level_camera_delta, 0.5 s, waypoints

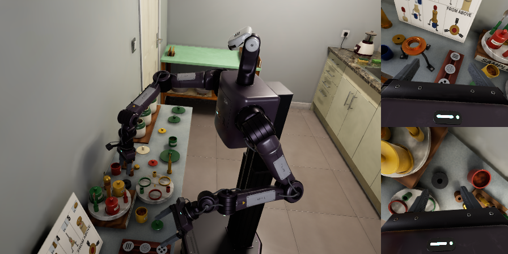R -270 959 1055, -11 99 -8, -59 0 81, 71. L -50 911 660, -79 58 -22, -27 0 96, 110. Base. Camera 1832, 4 55 84, 100 -7 0

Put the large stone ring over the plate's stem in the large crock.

R501576480500500500500 L500500500500500500500 B500500500
